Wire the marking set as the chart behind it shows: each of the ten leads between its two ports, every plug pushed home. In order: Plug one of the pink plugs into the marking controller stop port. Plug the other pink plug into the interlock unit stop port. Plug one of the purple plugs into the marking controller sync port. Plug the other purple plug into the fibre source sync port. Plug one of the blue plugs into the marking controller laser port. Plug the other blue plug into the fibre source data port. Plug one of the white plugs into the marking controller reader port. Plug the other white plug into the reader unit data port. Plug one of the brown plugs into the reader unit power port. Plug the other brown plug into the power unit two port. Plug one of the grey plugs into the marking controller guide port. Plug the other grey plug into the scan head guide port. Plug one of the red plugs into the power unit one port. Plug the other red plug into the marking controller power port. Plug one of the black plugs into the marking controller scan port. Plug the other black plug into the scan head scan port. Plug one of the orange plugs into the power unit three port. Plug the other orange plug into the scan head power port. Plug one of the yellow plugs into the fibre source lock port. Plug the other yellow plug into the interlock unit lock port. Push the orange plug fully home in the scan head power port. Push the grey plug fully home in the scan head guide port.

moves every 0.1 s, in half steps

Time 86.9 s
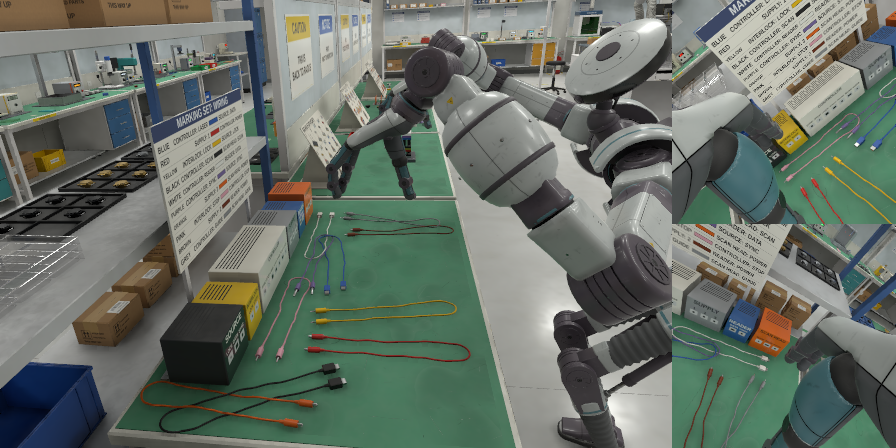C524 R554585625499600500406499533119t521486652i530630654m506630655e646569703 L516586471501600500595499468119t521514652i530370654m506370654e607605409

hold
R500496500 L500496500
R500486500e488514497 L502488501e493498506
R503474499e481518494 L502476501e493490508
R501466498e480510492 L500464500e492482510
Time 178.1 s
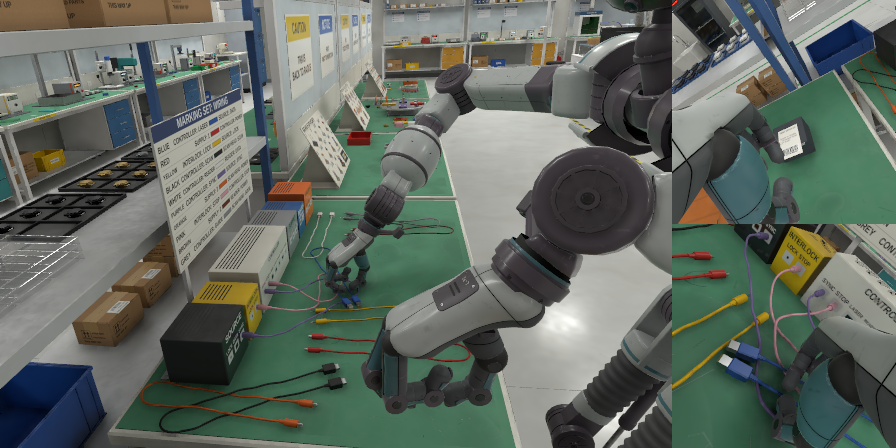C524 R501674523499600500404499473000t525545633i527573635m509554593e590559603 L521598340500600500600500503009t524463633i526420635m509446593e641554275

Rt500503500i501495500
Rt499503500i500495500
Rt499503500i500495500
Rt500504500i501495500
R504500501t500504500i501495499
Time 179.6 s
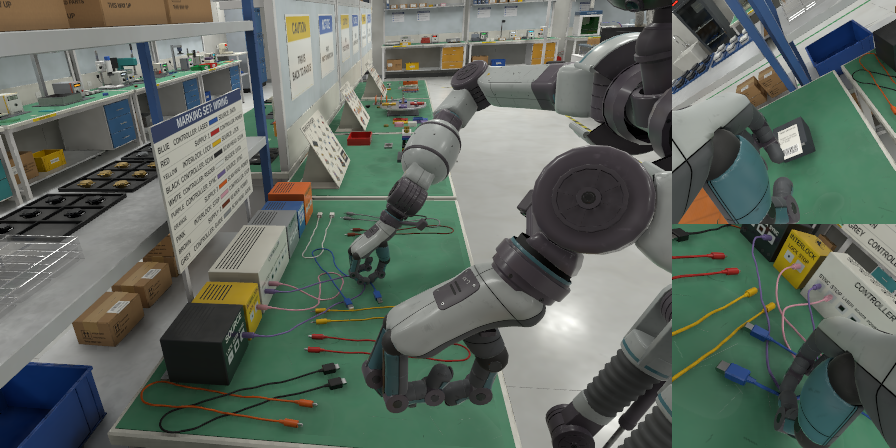C524 R516671526500600500403500476000t524552634i527567637m509554585e604558610 L521598340500600500600500503009t524463633i526420635m509446593e641554275

R510520502m500500496
R504510501m500500496
Rm500501497
Rm500501498
Rm500501498
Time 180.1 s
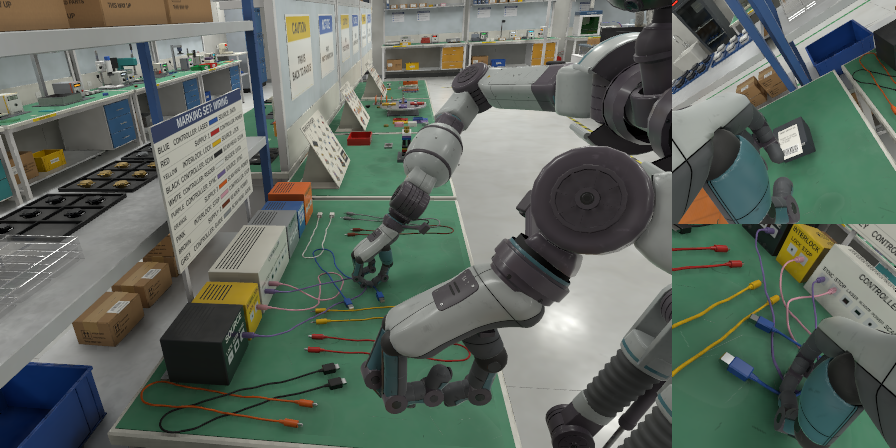C524 R518673526500600500403500476000t524552634i527567637m509555580e605559610 L521598340500600500600500503009t524463633i526420635m509446593e641554275

Rm500501498
Rm500501499
Rt504519486i505480485m500500502
Rt501503494i501496493m500500507
Rt500488499i499510498m500499513
Rt500485500i498513499
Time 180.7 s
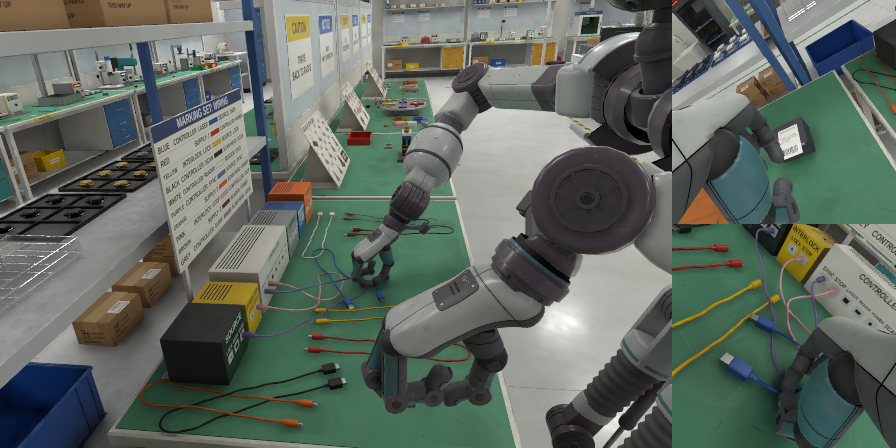C524 R518673526500600500403500476000t524547632i527571634m509554588e605559610 L521598340500600500600500503009t524463633i526420635m509446593e641554275

Rt500484502i498514501
Rt500493501i499506501m500500503
Ri500501500
Rt500501500
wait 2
R500498500
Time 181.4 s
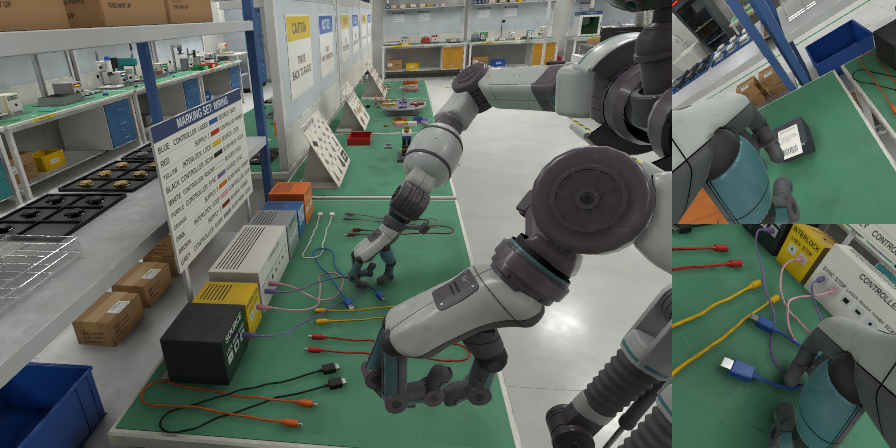C524 R518673526500600500403500476011t524536633i526580635m509554593e605559610 L521598340500600500600500503009t524463633i526420635m509446593e641554275

R500494500
R500486500
R500478500e505484504
R500474500e505480504
R500474500e504484501
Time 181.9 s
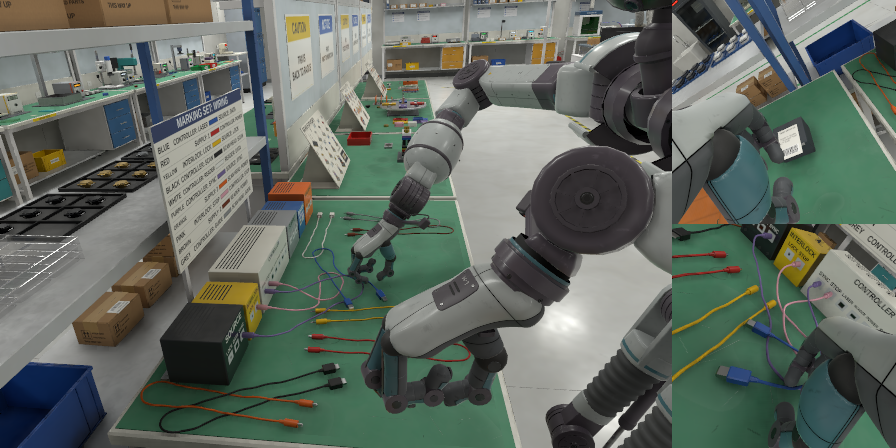C524 R518669526500600500403500476011t524536633i526580635m509554593e606557611 L521598340500600500600500503009t524463633i526420635m509446593e641554275

R500480500e506490502
Re502496501
hold
hold
hold
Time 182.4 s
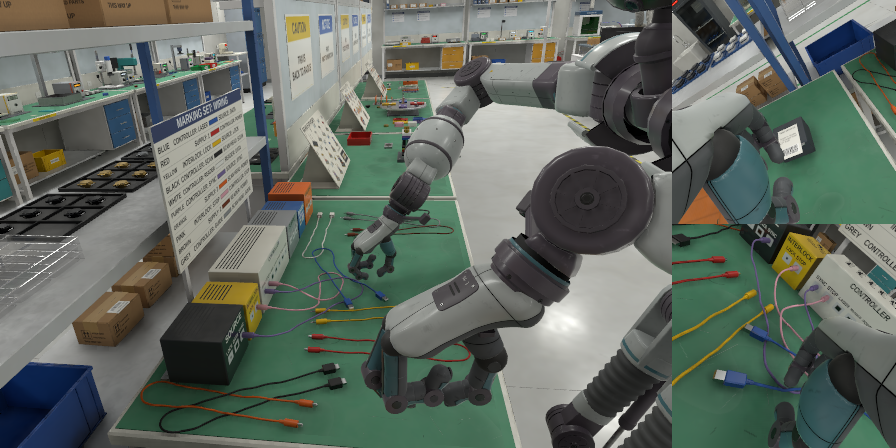C524 R518667526500600500403500476011t524536633i526580635m509554593e606556611 L521598340500600500600500503009t524463633i526420635m509446593e641554275

hold
R500478500
R500454496499498502500
R500436472501490503500e501466503
R506442448502480501500
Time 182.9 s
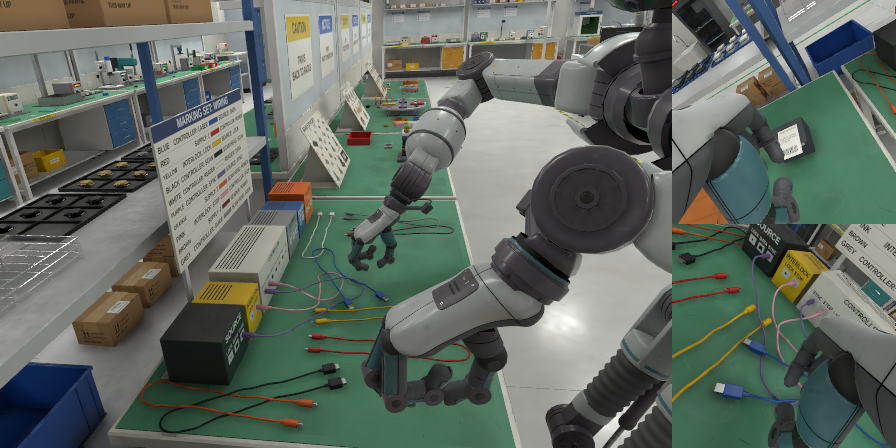C524 R518659524499600500404499474011t524536633i526580635m509554593e608552612 L521598340500600500600500503009t524463633i526420635m509446593e641554275

R504494448502478501500
R503554460500484500500
R503572482499492497500
R500548494498496499500
R499522502
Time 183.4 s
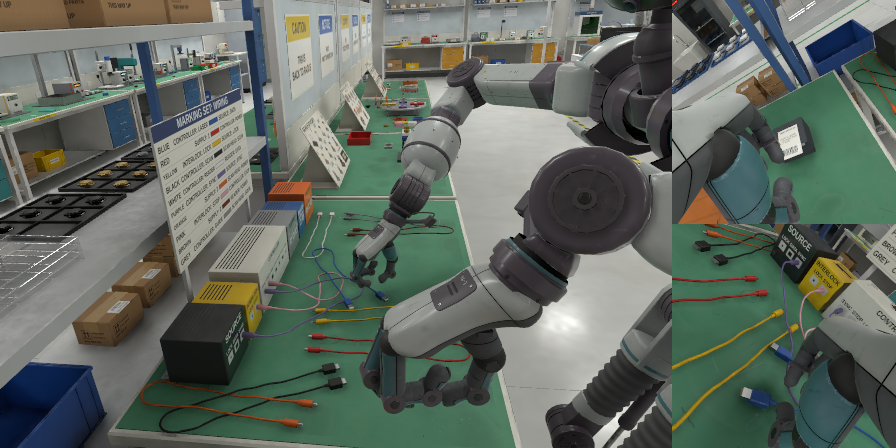C524 R519667516500600500407500462011t524536633i526580635m509554593e600556609 L520598340500600500600500503009t524463633i526420635m509446593e641554275

hold
hold
R501500498
R500502500
R500512500e493500497
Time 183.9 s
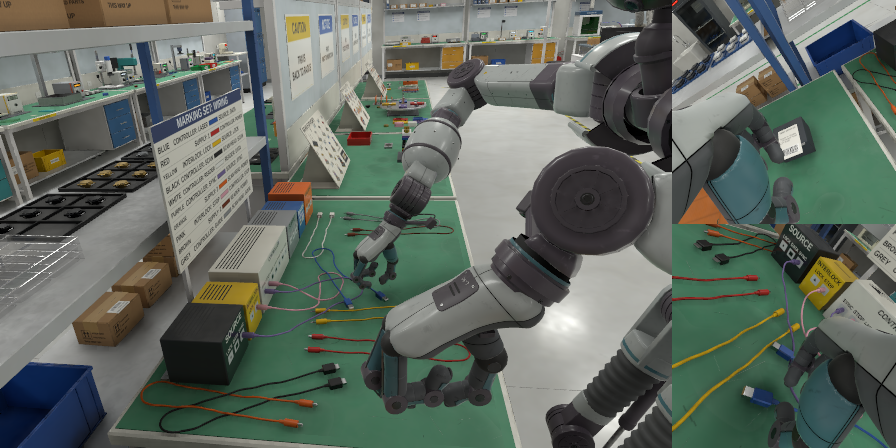C524 R519667516499600500408499462011t524536633i526580635m509554593e601556609 L521598340500600500600500503009t524463633i526420635m509446593e641554275

R502520501
R503528499
R502528501
R500522500
R500514500
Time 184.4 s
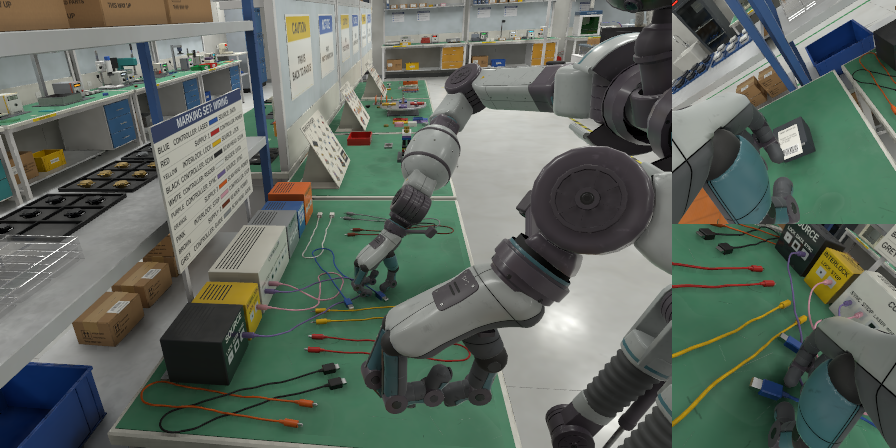C524 R519673516499600500408499462011t524536633i526580635m509554593e599559608 L521598340500600500600500503009t524463633i526420635m509446593e641554275

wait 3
R500502500
hold
hold
R500502500i500499501
Rt500504500i500496501
hold
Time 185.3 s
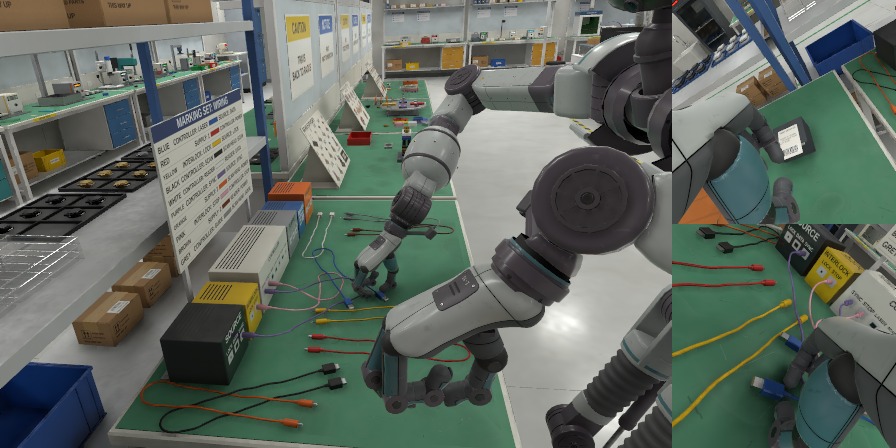C524 R519674516499600500408499462009t524537633i526579635m509554593e599560608 L521598340500600500600500503009t524463633i526420635m509446593e641554275

Rt500504500i500495500
Rt500503500i501495500
Ri501495500
Rt500503500i500496501
Rt500504500i500496501
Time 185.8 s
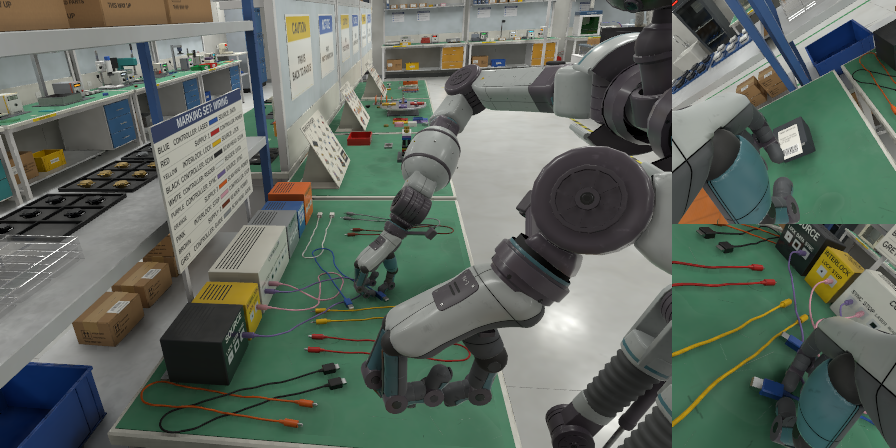C524 R519674516499600500408499462000t524542634i527571635m509554593e599560608 L521598340500600500600500503009t524463633i526420635m509446593e641554275

Rt500504500i500496501
Rt500500499i500499500
Rt500501498i500499498m500500498
Rt501503497i501497497m500499496
Rt501505498i501496498
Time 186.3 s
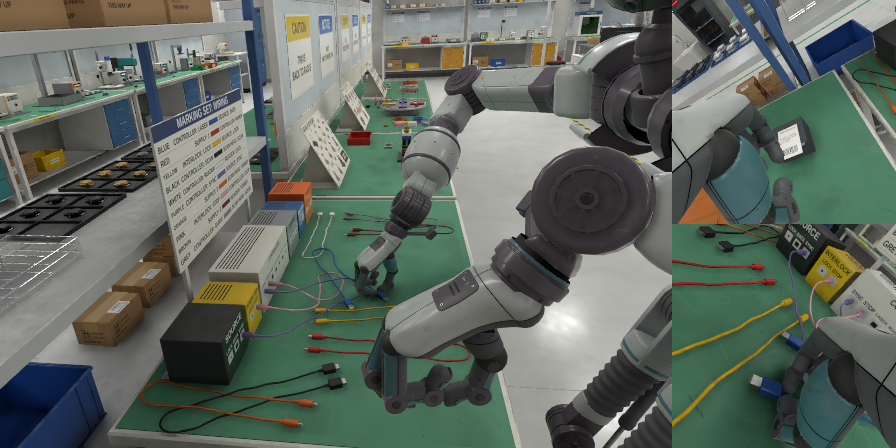C524 R519674516499600500408499462000t524545632i528568634m509554591e599560608 L521598340500600500600500503009t524463633i526420635m509446593e641554275

R500492500t501505498i501496498m500500496
R500482500m500500496
R500462500501502498500i500496499m500500496
R497446501501506498500m500500496e507466505
R488436502500520500500m500500496e507472505
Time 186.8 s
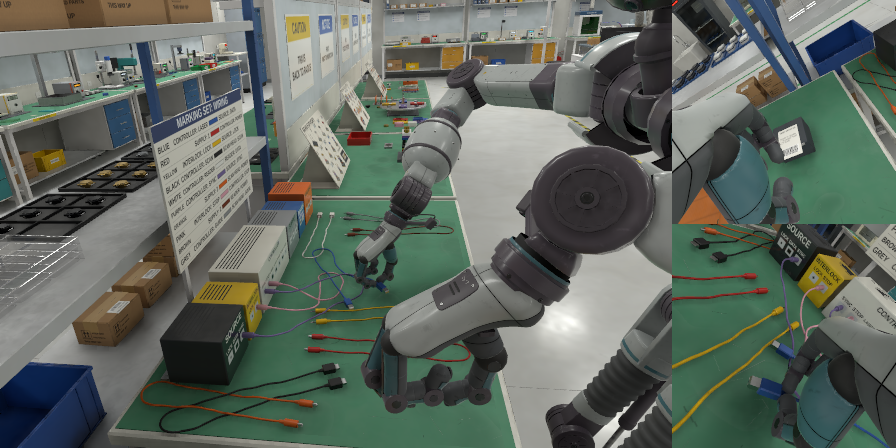C524 R519667516500600500407500464000t524546632i528567634m509554585e600556609 L521598340500600500600500503009t524463633i526420635m509446593e641554275

R482438501500538500500t501505498i501495498m500500496e498486499
R478452502501554498500m500500496e483504493
R471466503500564500500m500501497e466510484
R469482503502568501500e446516474
R469488503503568499500m500502499e436518466
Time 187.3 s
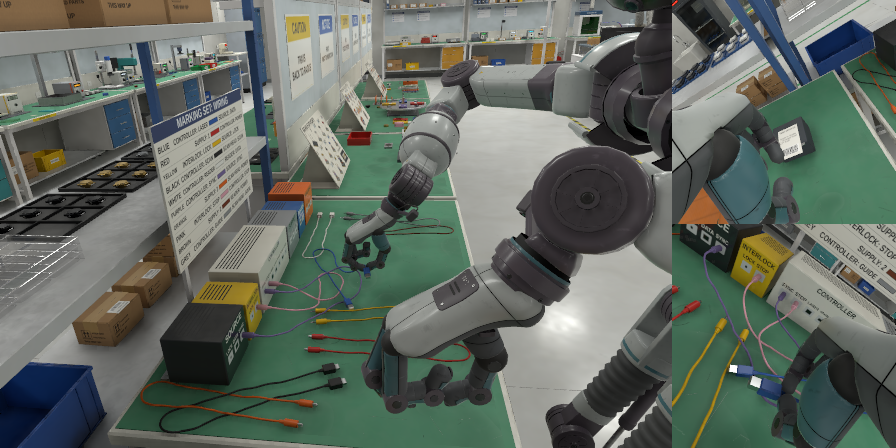C524 R513656517500600499401500510000t524546632i528567634m509555580e595556606 L521598340500600500600500503009t524463633i526420635m509446593e641554275

R470494501503568499500t501506498e432520460
R470496501502568501500e430520454
R470498501502568501500e428520449
R470500501503568499500e428522447
R468498500503570499500e432524444
